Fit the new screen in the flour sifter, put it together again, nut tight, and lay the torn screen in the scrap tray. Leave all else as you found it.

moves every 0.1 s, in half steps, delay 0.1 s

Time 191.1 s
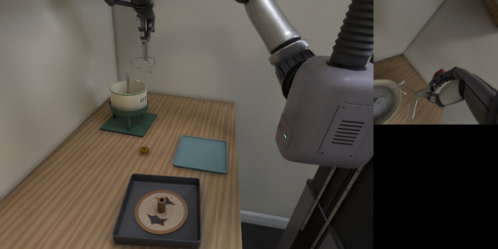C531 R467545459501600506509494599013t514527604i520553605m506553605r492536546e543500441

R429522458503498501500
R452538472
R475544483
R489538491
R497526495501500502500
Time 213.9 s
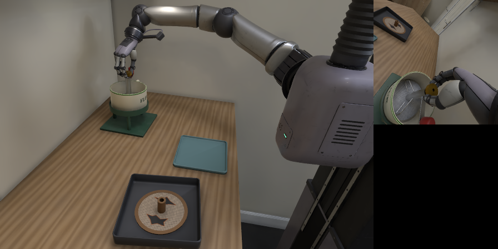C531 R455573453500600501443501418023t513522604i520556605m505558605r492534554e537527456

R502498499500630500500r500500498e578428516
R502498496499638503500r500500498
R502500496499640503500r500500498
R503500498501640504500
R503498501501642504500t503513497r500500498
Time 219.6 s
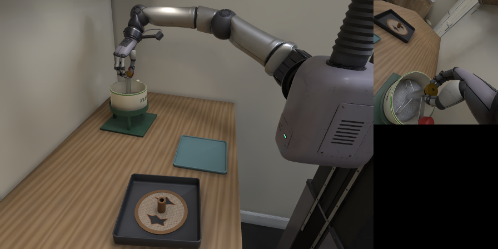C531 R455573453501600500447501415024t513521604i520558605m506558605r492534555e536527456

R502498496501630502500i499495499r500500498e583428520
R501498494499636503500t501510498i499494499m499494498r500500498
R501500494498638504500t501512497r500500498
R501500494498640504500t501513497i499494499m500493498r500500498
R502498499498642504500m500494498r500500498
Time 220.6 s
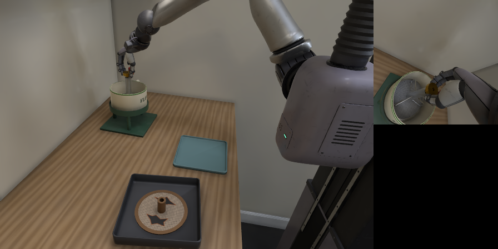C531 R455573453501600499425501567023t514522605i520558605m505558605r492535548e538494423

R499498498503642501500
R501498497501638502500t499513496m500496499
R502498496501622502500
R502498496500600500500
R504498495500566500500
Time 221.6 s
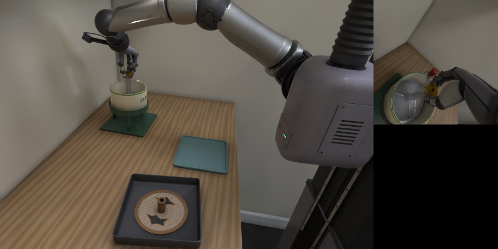C531 R455573453499600501536500593023t512521604i520557605m505557605r492536547e519514408

hold
R502498499499498498500t501511498i499496499m500497499
R502498499499492498500t500504500i500499500m500499500
R502498499499470498500t500499500i500501500m500501500
R503498498500444500500t500498500i500502500m500502500
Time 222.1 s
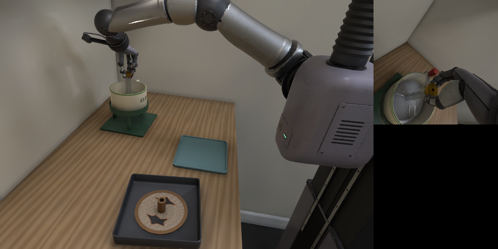C531 R455573453500600500535500594024t512520605i520557605m505557605r492536547e519514408

R503498498500410500500t500497500i500504500m500504500
R503498498500386500500t500497500m500504500e566412509
R503498498500368500500t500498499
R502498496500360500500
R503498493500356500500m500501500
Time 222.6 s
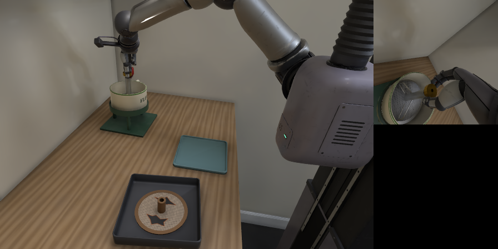C531 R455573454501600500472500596033t513516604i520561605m505562605r492536547e528502408

R502498492498356501500
R500498493498356501500r500499504
R500498493498356501500i500501500
R499498496499356503500t500500501r500499504
R497496499499356503500r500499504
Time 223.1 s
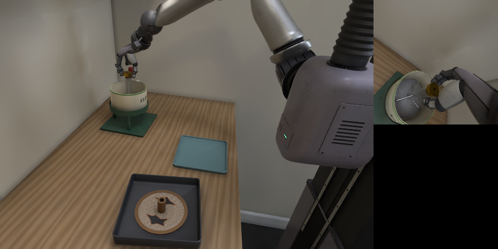C531 R456574452502600500409502542034t513516604i520562605m505562605r492535550e543496434

R501494504499358503500r500499504
R501492509499358503500
R505494511497358502500r500500502
R506496508497358502500
R504498502497374502500
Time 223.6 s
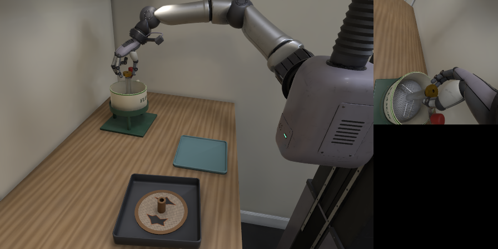C531 R455573453502600502417502444034t513516605i520562605m505562605r492534555e547519460

R502498499497396502500
R501498494497430502500
hold
hold
hold
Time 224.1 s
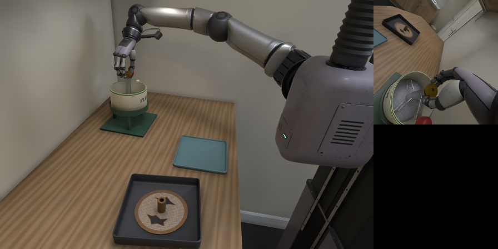C531 R455573453500600500460500408034t513516605i520562605m505562605r492534555e532529453

hold
hold
R502500499500502500500t500505500i500496500m500496500
R502498499500504500500t500506500m500495500
R503498498500506500500t500506500i500495500m500495500
R503498498500506500500t500506500i500496500m500495500
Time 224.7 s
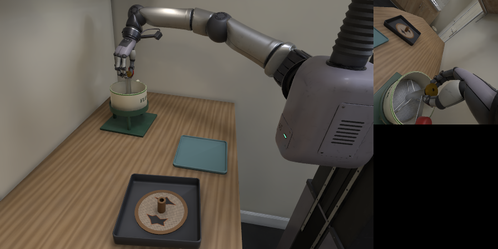C531 R455573453500600500460500408027t513520605i520559605m505559605r492534555e532530452

R502498496500508500500t500502499i499500500m500499499
R502498496500514500500t501507498i499498499m500497498
R502498499500534500500t501511497i499496499m500495498r500500497
R502498499500558500500t502514496i500494499m500494498
R502498499500588500500
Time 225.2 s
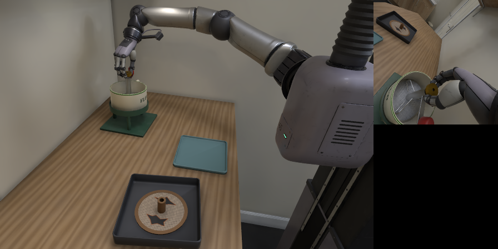C531 R455573453500600500450500413024t512521604i520558605m505558605r492534554e534528455

R503498498500612500500m500494498r500500498e588448542
R502498496501628502500r500500498
R501498494499636503500t501512497r500500498
R500498493499640503500
R501498494498640504500r500500498
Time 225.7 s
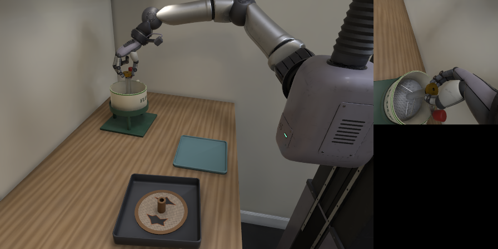C531 R455573453502600501404502471023t513522604i521558605m505558605r492534551e548517460

R502498499499642503500
R503496501502642503500e435398301
R501496502502644503500t504513497m500493498r500501498
R501496502504644502500
R501496502504644502500
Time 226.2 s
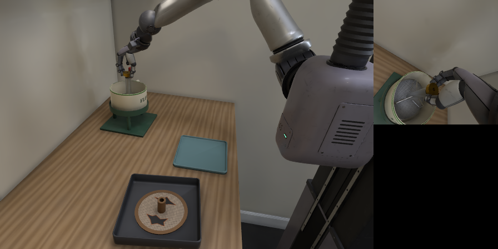C531 R455573453501600499419501559023t513523604i521558605m505558605r492535548e542495432

R500496500504644502500
R499498498504642502500i498494498r500501499
R501498497501638502500
R501498497501622502500t500514496m500497499
R502498496500600500500
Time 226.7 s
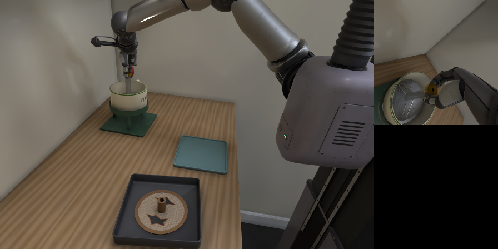C531 R455573453500600500499500600023t514520605i520556605m505556605r492536547e526503409

R502498496502566499500
hold
R503498498500516500500
hold
R503498498
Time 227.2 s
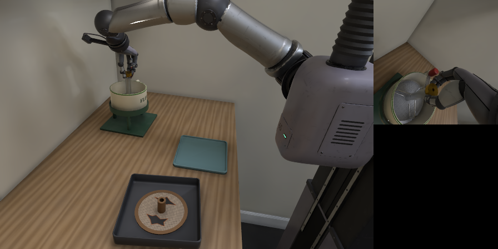C531 R455573453500600501536499593023t513521604i520557605m505557605r492536546e519514408

hold
Rt501511498i500497499
R503498498499498498500t500504500i500499500m500499500
R503498498499492498500t500499500i500501500m500501500
R502498499499470498500t500498500i500502500m500502500e517472501
R502498499500444500500t500497500i500503500m500504500
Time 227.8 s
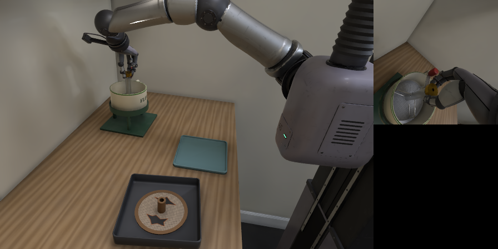C531 R455573453500600500535500594026t513519605i520558605m505557605r492536546e519514409

R502498499500410500500t500497500i500504500m500504500
R503498498500386500500i500501500
R504496495500368500500t500498499e574414535
R504498495500360500500
R503498493498356501500i500501500r500499502
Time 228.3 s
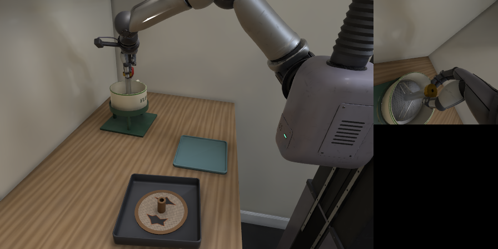C531 R455573454501600500472500596033t513516604i520561605m505562605r492536546e528502409

R501498494498356501500t499500500m500501500r500499504
R500498493498356501500t500501500r500499504
R500498493498356501500i500501500r500499505
R498498494499356503500r500499505
R497494499499356503500
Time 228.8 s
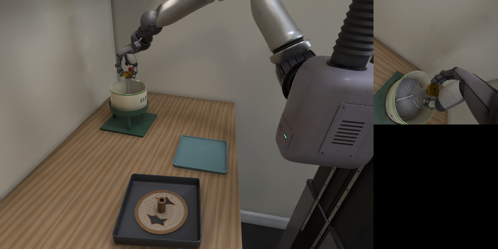C531 R456574452502600500406502533034t513516604i520562605m505563605r492534552e543496435

R499494506499358503500
R502492511499358503500r500500501
R505494511497358502500
R504496507497360502500
R504498502495374503500
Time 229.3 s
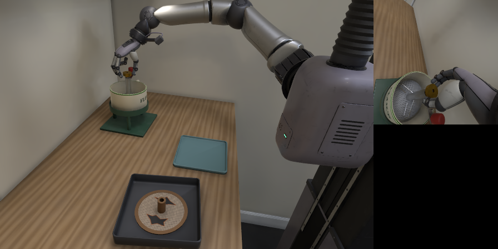C531 R455573452502600502412503452034t513516604i520562605m505563605r492534555e547520460

R503500498497394502500
R504500495497430502500
hold
hold
R503498498500494500500
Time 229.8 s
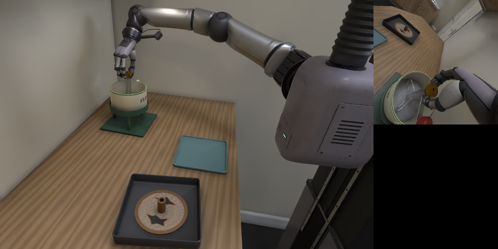C531 R455573453500600500459500409034t513516604i520562605m505563605r492534555e533530453

hold
R501498497
hold
hold
R502498499500502500500t500503500i500497500m500496500
R502498499500504500500t500504500i500496500m500495500
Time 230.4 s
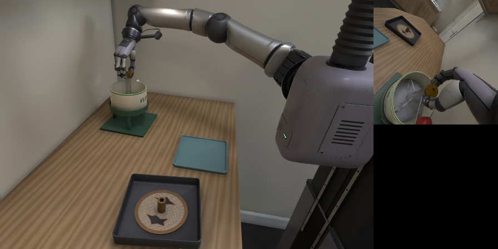C531 R455573453500600500461500408034t513516604i520562605m505563605r492534555e531530452

R501498497500506500500m500495500
R502498496500508500500t500504500i500496500m500495500
R503498498500510500500i500496500m500495500
R503498498500514500500t500499500i500501500m500499500
R502498499500532500500t501504499i499499500m500498499
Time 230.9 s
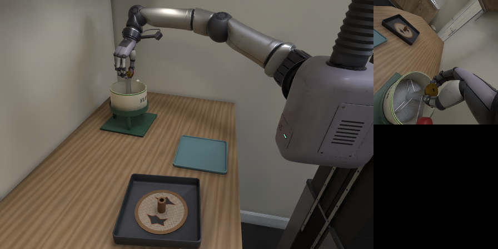C531 R455573453500600500458500409025t513519604i520558605m505557606r492534555e533530453

R502498499500556500500t501510498i499497499m500495498r500500498
R502498499501588502500t501513498i499495499m500494498
R503496498501614502500t501511498r500500497e590448546
R503496498501630502500t501511497i499493498m499492497
R503498493499636503500r500500498
